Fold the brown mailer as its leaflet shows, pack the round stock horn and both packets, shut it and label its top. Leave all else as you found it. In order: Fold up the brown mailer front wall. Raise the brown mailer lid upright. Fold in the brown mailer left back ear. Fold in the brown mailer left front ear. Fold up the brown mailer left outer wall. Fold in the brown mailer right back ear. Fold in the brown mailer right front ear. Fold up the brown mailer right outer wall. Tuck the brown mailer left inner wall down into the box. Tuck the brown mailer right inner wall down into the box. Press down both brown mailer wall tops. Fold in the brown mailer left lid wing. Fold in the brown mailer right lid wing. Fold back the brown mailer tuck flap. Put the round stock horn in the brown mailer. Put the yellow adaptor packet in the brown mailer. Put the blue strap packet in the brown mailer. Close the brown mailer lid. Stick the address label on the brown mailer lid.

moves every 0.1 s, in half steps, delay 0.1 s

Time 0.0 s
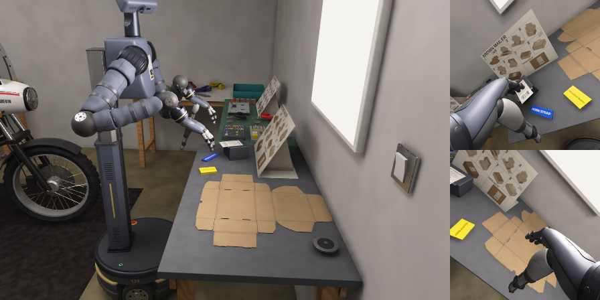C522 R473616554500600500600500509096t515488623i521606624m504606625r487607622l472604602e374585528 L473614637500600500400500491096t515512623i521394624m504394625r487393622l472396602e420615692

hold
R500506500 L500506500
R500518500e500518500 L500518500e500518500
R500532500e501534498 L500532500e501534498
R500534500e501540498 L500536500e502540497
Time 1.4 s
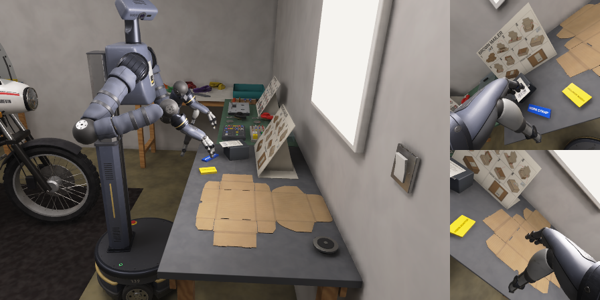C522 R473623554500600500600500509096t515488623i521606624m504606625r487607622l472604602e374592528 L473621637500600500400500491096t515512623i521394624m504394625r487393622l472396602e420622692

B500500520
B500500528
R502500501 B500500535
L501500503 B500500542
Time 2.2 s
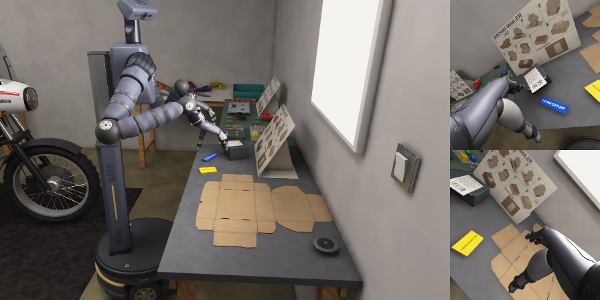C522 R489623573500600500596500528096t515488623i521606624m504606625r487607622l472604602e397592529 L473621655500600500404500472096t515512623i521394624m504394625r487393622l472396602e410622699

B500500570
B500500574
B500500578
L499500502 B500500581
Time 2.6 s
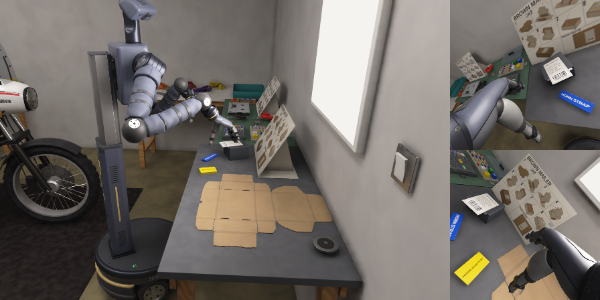C522 R501623597500600500588500547096t515488623i521606624m504606625r487607622l472604602e420592535 L468621674500600500412500453096t515512623i521394624m504394625r487393622l472396602e398622704

R501498503 B500500583
B500500584
B500500585
B500500585
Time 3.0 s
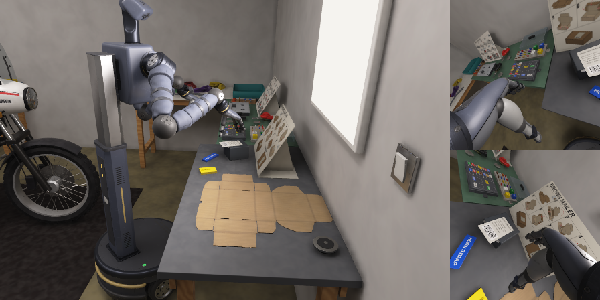C522 R508623628500600500574500567096t515488623i521606624m504606625r487607622l472604602e446592548 L458621695500600500426500433096t515512623i521394624m504394625r487393622l472396602e383622706

B500500585
B500500584
B500500582
B500500579
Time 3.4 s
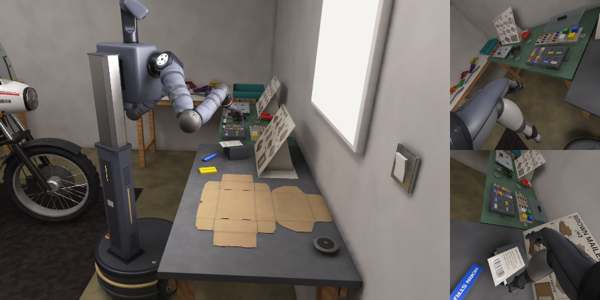C522 R509623657500600500557500582096t515488623i521606624m504606625r487607622l472604602e468592567 L445621710500600500442500418096t515512623i521394624m504394625r487393622l472396602e367622705

B500500575
B500500572
B500500567
R501500498 B500500562
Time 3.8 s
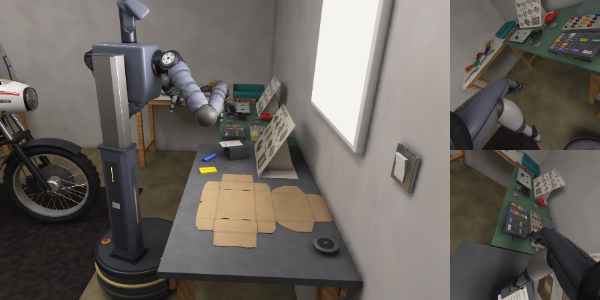C522 R501623689500600500535500594096t515488623i521606624m504606625r487607622l472604602e483592589 L426621725500600500465500406096t515512623i521394624m504394625r487393622l472396602e353622700

B500500556
B500500550
L501500498 B500500544
R499500497 B500500537
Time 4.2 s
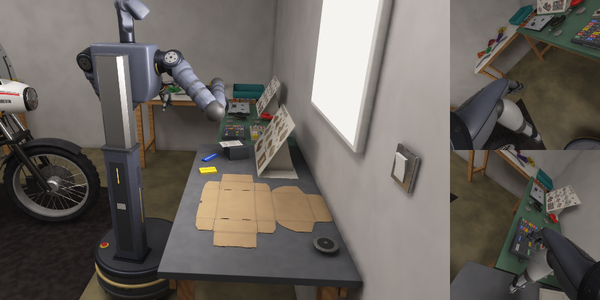C522 R492623709500600500518500598096t515488623i521606624m504606625r487607622l472604602e490592607 L411621731500600500482500402096t515512623i521394624m504394625r487393622l472396602e344622695

B500500530
B500500522
B500500515
R501500498 L503500499
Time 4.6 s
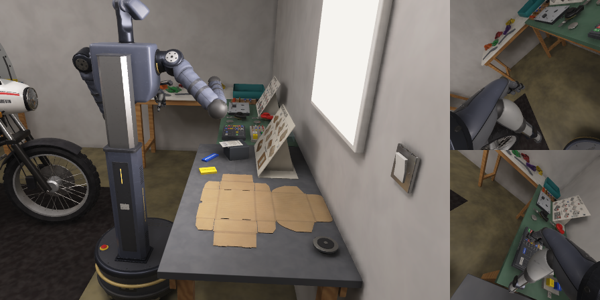C522 R485623719500600500509500600096t515488623i521606624m504606625r487607622l472604602e493592617 L403621734500600500491500400096t515512623i521394624m504394625r487393622l472396602e340622691

B497500501
B491500499
B482500500
B474500500
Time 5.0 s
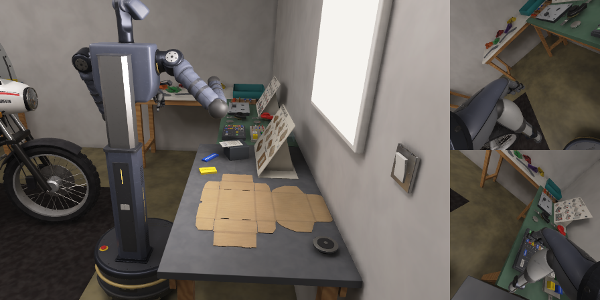C522 R484623719500600500508500600096t515488623i521606624m504606625r487607622l472604602e493592617 L402621733500600500492500400096t515512623i521394624m504394625r487393622l472396602e339622689

B466500500
B458500500
L499498497 B451500500
B445500500
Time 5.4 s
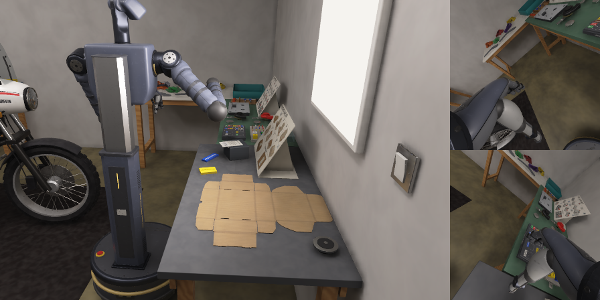C522 R483623707500600500508500600096t515488623i521606624m504606625r487607622l472604602e492592603 L401621722500600500492500400096t515512623i521394624m504394625r487393622l472396602e338622676

B440500500
B436500500
B432500500
B430500500
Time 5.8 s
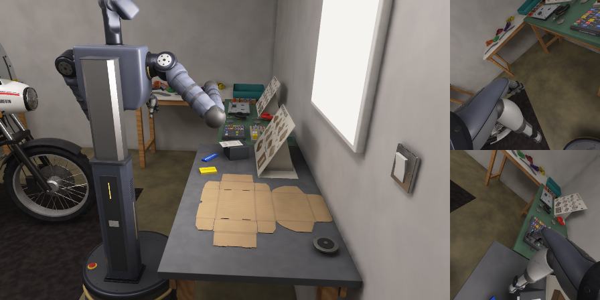C522 R481623680500600500508500600096t515488623i521606624m504606625r487607622l472604602e490592578 L399621694500600500492500400096t515512623i521394624m504394625r487393622l472396602e336622650

B428500501
B428500501
B429500500
B431500500
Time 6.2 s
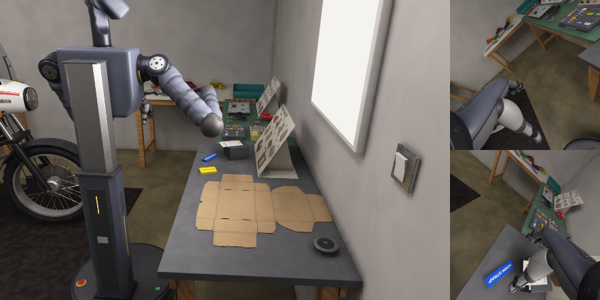C522 R479623649500600500507500600096t515488623i521606624m504606625r487607622l472604602e488592548 L397621663500600500492500400096t515512623i521394624m504394625r487393622l472396602e334622620

B433500500
B437500500
B442500500
B448500500
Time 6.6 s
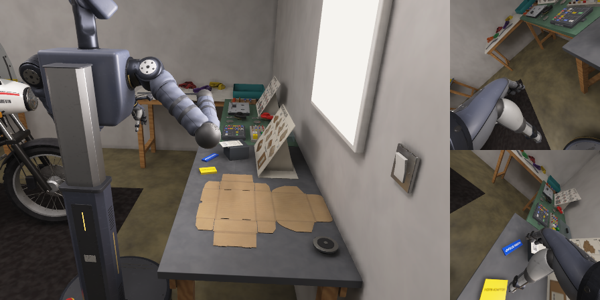C522 R477623620500600500507500600096t515488623i521606624m504606625r487607622l472604602e486592519 L395621634500600500492500400096t515512623i521394624m504394625r487393622l472396602e332622591

B454500500
B461500500
B469500500
B477500500
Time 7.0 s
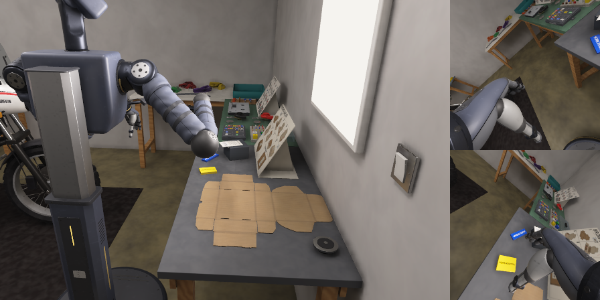C522 R475623600500600500507500600096t515488623i521606624m504606625r487607622l472604602e484592499 L393621614500600500492500400096t515512623i521394624m504394625r487393622l472396602e330622571

B485500500
B493500500
B499500497
B501500491
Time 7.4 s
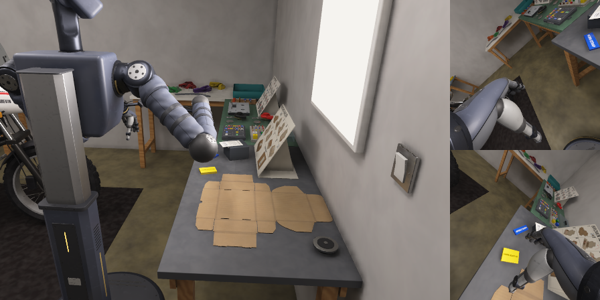C522 R474623593500600500507500600096t515488623i521606624m504606625r487607622l472604602e484592492 L392621607500600500492500400096t515512623i521394624m504394625r487393622l472396602e330622564

B500500483
B500500476
B500500469
R502500497 B500500462
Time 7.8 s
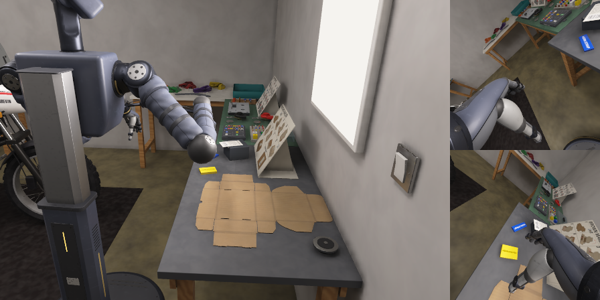C522 R478623589500600500512500599096t515488623i521606624m504606625r487607622l472604602e482592487 L396621607500600500488500401096t515512623i521394624m504394625r487393622l472396602e332622566

L502500501 B500500456
B500500450
B500500445
B500500439
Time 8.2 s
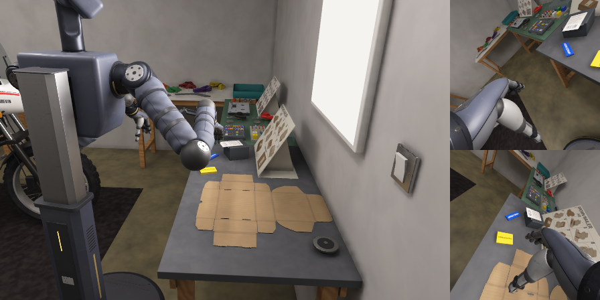C522 R485623577500600500522500597096t515488623i521606624m504606625r487607622l472604602e478592473 L406621603500600500478500403096t515512623i521394624m504394625r487393622l472396602e338622570

B500500434
B500500429
R498500499 L500500500 B500500426
B500500423
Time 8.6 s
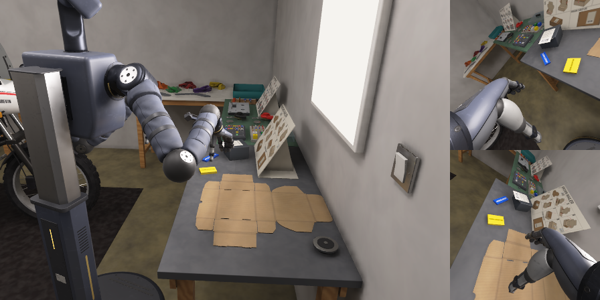C522 R495623551500600500542500591096t515488623i521606624m504606625r487607622l472604602e467592453 L424621594500600500457500410096t515512623i521394624m504394625r487393622l472396602e349622576

R499498497 B500500420
B500500417
B500500415
B500500414
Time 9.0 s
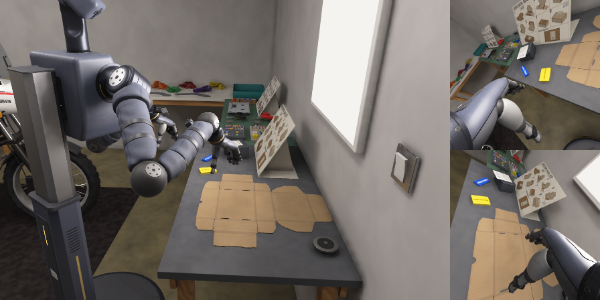C522 R500623525500600500560500580096t515488623i521606624m504606625r487607622l472604602e449592432 L438621581500600500440500420096t515512623i521394624m504394625r487393622l472396602e364622579

B500500414
B500500414
B500500414
B500500416
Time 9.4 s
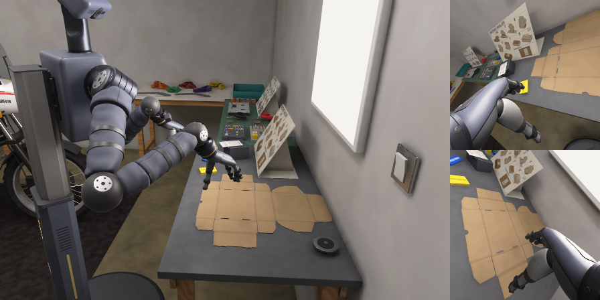C522 R496623488500600500580500560096t515488623i521606624m504606625r487607622l472604602e425592415 L454621559500600500420500440096t515512623i521394624m504394625r487393622l472396602e380622579

B500500418
B500500421
B500500423
B500500427
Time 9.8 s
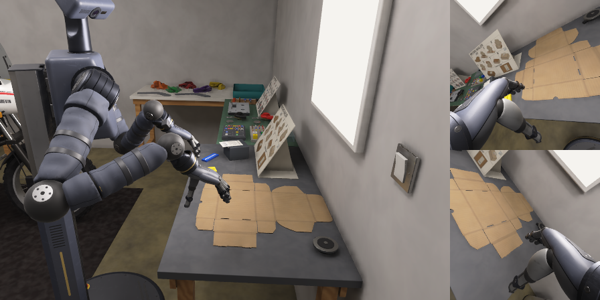C522 R487623462500600500591500541096t515488623i521606624m504606625r487607622l472604602e399592405 L461621541500600500409500459096t515512623i521394624m504394625r487393622l472396602e395622575

B500500432
B500500437
R501500503 B500500442
B500500447
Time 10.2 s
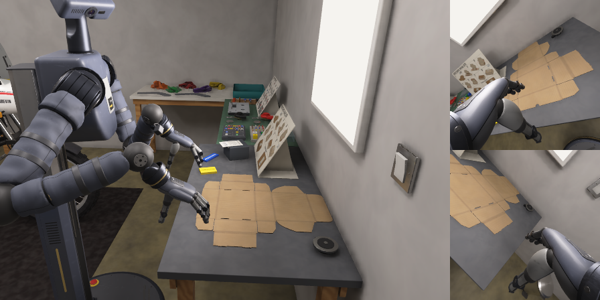C522 R471623436500600500598500519096t515488623i521606624m504606625r487607622l472604602e375592402 L464621519500600500402500482096t515512623i521394624m504394625r487393622l472396602e406622568

B500500453
B500500459
R502500501 B500500466
B500500473
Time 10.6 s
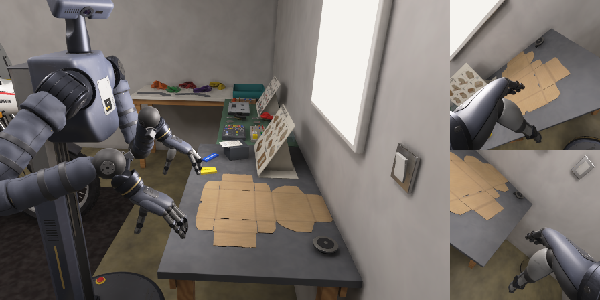C522 R460623424500600500600500506096t515488623i521606624m504606625r487607622l472604602e358592402 L463621507500600500400500495096t515512623i521394624m504394625r487393622l472396602e413622563

L501500503 B500500480
B500500487
B500500494
R502500501
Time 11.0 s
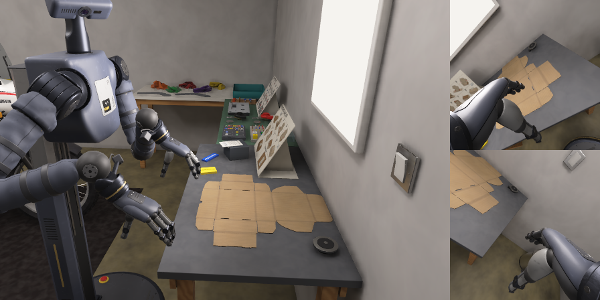C522 R453623417500600500600500498096t515488623i521606624m504606625r487607622l472604602e351592403 L462621500500600500400500502096t515512623i521394624m504394625r487393622l472396602e416622560

hold
hold
hold
R540506530501500496500t500506501i500494501m500493500r500493500l500495503 L538508536499506497500t500494501i500506501m500507500r500507500l500505503e533496559
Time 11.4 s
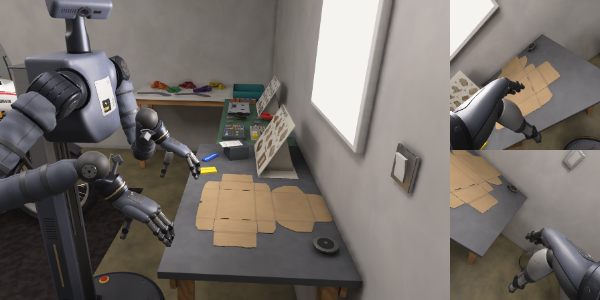C522 R452623417500600500600500497096t515488623i521606624m504606625r487607622l472604602e351592403 L462621499500600500400500503096t515512623i521394624m504394625r487393622l472396602e416622560

R582514561500498493500t500512501i500488501m500488500r500488500l500491505 L576516574497514493500t500489501i500512501m500512500r500512500l500509505e541492603
R602516577498498492500t500512501i500487501m500488500r500488500l501491504e612542489 L598520594497516491500t500488501i500513501m500512500r500512500l500509504e527492616
R602516577498498492500t500513500i500488500m500488500r500488500l501490504e611552511 L597520593497516491500t500487500i500512500m500512500r500512500l501510504
R597514574500498490500t500512500i500489500m500488500r500488500l500492503 L592516589497516491500t500488500i500511500m500512500r500512500l501508503e500490589
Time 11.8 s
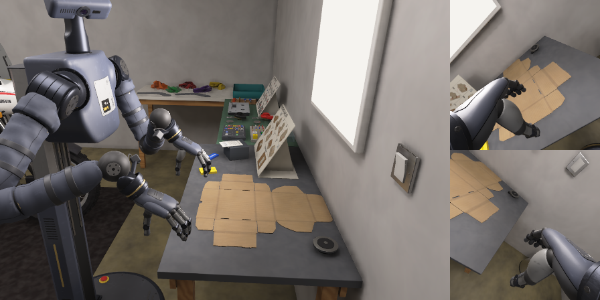C522 R466626427504600500600496498082t515499624i521594626m504596625r488596622l472596606e367598400 L475624511504600499401504510082t515502624i521406626m504404625r488404622l472404606e422621577

R594514572502498489500t500512500i500489500m500488500r500488500l500489502 L588516587497516491500t500488500i500511500m500512500r500512500l500511502e495486581
R596516573502498489500t500512500i500489500m500488500r500488500l500493501 L588518587497516491500t500488500i500511500m500512500r500512500l500507501
R601518576500498490500t500505500i500499500m500499500r500495500l500494500 L592520589497516491500i500503500m500501500r500505500l500506500
R601518579500498490500t501515498i500494499m500497499r500496500l500495500 L593520590497514491500t500499500i500502500m500502500r500502500l500501500
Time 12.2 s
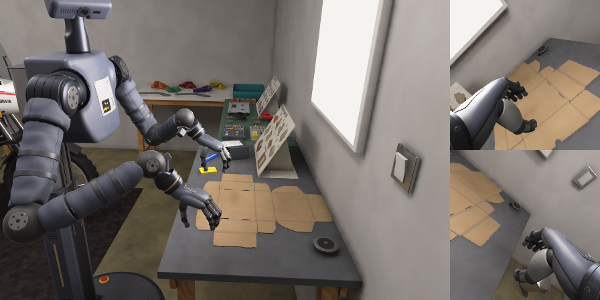C522 R487629442511599500599489500053t515513624i521580626m504581625r488581622l473584610e389609408 L495627530510599496403511522053t515488624i521420626m504419625r488419622l472416610e422617595

R598516577502498489500t500502500i500497500m500497500 L592520589497514491500t500501500i500502500m500501500r500502500l500504500
R595516574502498489500t500509499i500492499m500494499 L590518588497516491500t501488498i500510499m500506499
R596516573501498488500t499496500i500499500m500498500 L588518587498516489500t500498500i500502500m500503500l500502500
R599518575500498490500t500496500i500501500 L591518586498516489500t500491499i500505499m500503499l500501500
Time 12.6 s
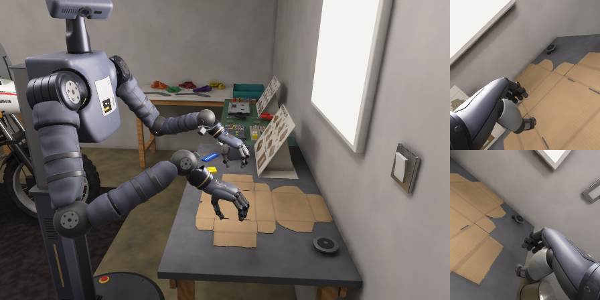C522 R508632458517599500599483501040t515521624i521575625m504577625r488577622l472579610e408615423 L515632549515599492407517533045t515483624i521424625m504422625r488422622l473420609e425610609

R599518575501498491500t500495501m500500501 L591520586497516491500t499505500i500497500m500500501
R597520574502498489500 L591522586497516491500t499503500
R591526569502498489500 L584528582498514492500
R566546555500498493500e547484542 L564544563499510494500
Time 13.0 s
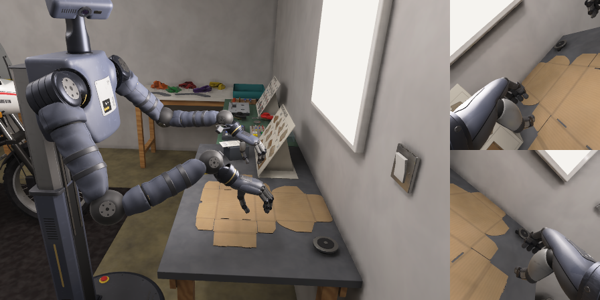C522 R530636474524597501597476503044t515517624i521576625m504576625r488577622l472579610e424615438 L535636567521597488413524544041t515481624i521425625m504424626r488423622l472421609e431602616

R542564534501500496500e528486519 L542562538499508494500i500499500
R518576512e512492501 L519576515m500500499
R502574504e501498498 L503574502
R497548498501500498500 L497548498
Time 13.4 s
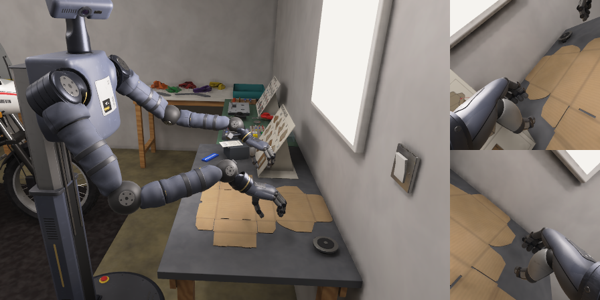C522 R540646482527596500596473503044t515517625i521576625m504576626r488577622l473579610e432612444 L545646577524596486417528548043t515482624i521424625m504424626r488423622l472421609e437600612

R497518501
hold
L498500499
hold
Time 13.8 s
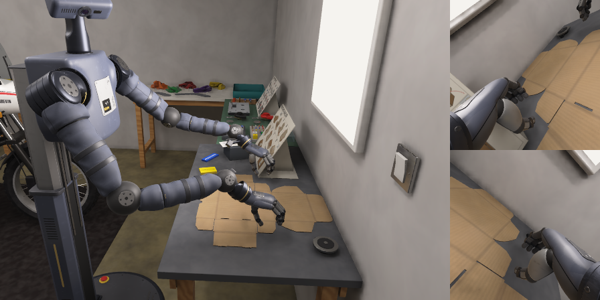C522 R540654482528596501596472503044t515517625i521576625m504576626r488577622l473579610e431612444 L545654577524596486417528548043t515482624i521424625m504424625r488423622l472421609e438601609

hold
hold
R501500498 L499500497
hold
hold
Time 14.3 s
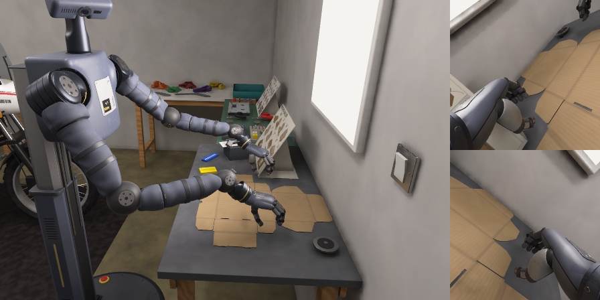C522 R540654482527596501596473503044t515517625i521576625m504576626r488577622l473579610e431612444 L545654577524596486417528548043t515482624i521424625m504424625r488423622l472421609e438601609

R498500499
hold
R498510499 L500510500
R502530497 L503530499
R502542497 L503542499
R501536498 L503536499
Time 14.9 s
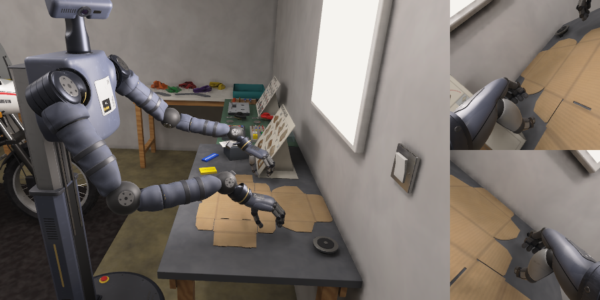C522 R540657481527596501596473503044t515517625i521576625m504576626r488577622l473579610e431612445 L545657576524596486417528548043t515482624i521424625m504424625r488423622l472421609e438602608

R498526499 L501526498
R498520499 L500520500
R500514500 L499514502
R500510500
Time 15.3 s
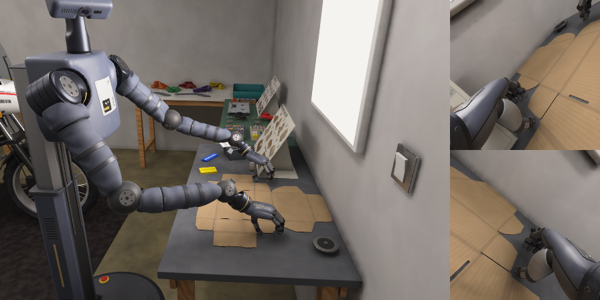C522 R541663481528596501596472503044t515517625i521576625m504576626r488577622l473579610e431613446 L545663576524596486417528548043t515482624i521424625m504424625r488423622l472421609e439603604

Rt500499500
Lt501503501
hold
R500508500 L499508497
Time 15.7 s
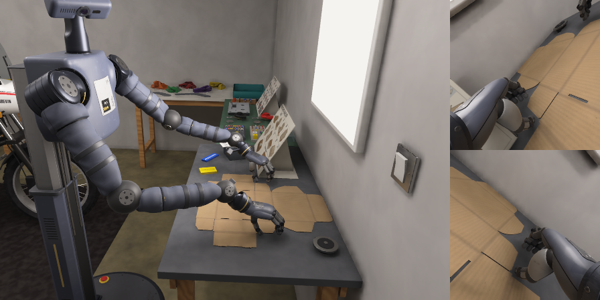C522 R540663481527596501596473503043t515518624i521576625m504576626r488577622l473579610e431613447 L545663576524596486417528548042t515481624i521424625m504424625r488423622l472421609e440603604

R498508503t501498500 L496508495t500503501
R489508502 L485506490
R474506499 L470508484
R460506492t502495501 L456508482t502504500
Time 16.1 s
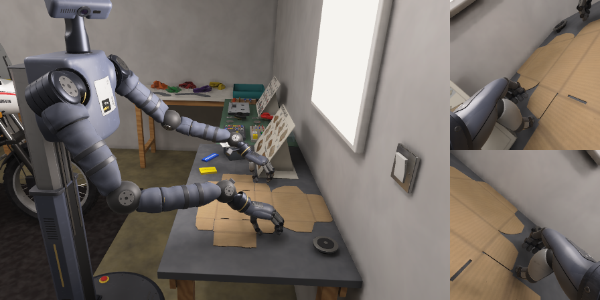C522 R540663481527596501596473503041t514520624i521576625m504576626r488577622l473579610e430613446 L544663576524596486417528548042t513481624i521424625m504424625r488423622l472421609e438603605

R451504483 L446506480t503506500
R445504477t500494501 L443506478
R442506475t500493501 L439506475t504507501
R438506474t499493501e447510457 L436506473
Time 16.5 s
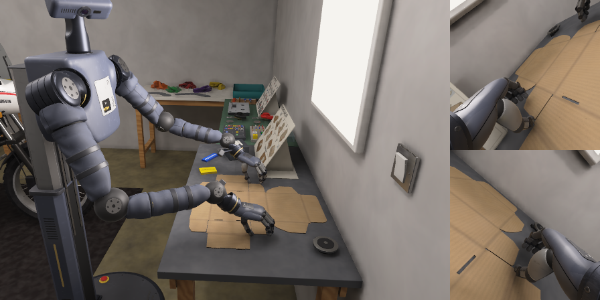C522 R530663479528596501596472503042t516520624i521576625m504576626r488577622l473579610e422617441 L535663572524596486417528548043t514481624i521424625m504424625r488423622l472421609e429607610

R434506472 L432506473t504506501
R433506471499498502500t498493500 L430508471
R433508471t498493500 L430508471499498502500
R434508469 L431508470
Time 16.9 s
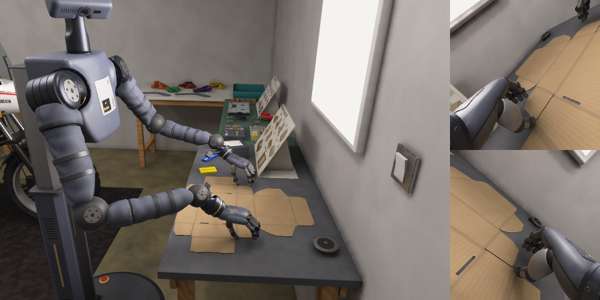C522 R519663474528596501596472503043t517519625i521576625m504576626r488577622l473579610e410619432 L523663567525596486417528548044t515483624i521424625m504424625r488423622l472421609e418611614

R434508469t498493500 L429508469
R435508470 L431508470
R437506472t498492500 L435508470
R442506475t498492501 L440508474
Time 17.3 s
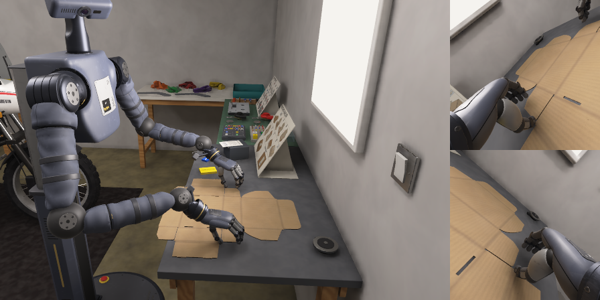C522 R504663467528596501596472504043t516518624i521576625m504576626r488577622l473579610e398618425 L508663561524596486417528548044t515483624i521424625m504424625r488423622l472421609e405615613

R448506477t498493501 L445508474
R454508478 L450508478
R459508479 L458508481
R474502482 L472502488
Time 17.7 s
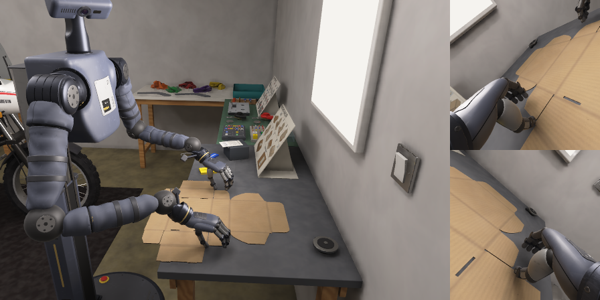C522 R493663463528596501596472504044t515518625i521576625m504576626r488577622l473579610e388616420 L497663556524596486417528548044t515483624i521424625m504424625r488423622l472421609e396617612

R492488483 L491490499
R482476498501494496500t498494500e486484474 L506480495502510501500
R443466519502488489500t500500499 L511478481506530502500t499500499
R402468537503484485500t501505499 L504484469511546502500t498496499
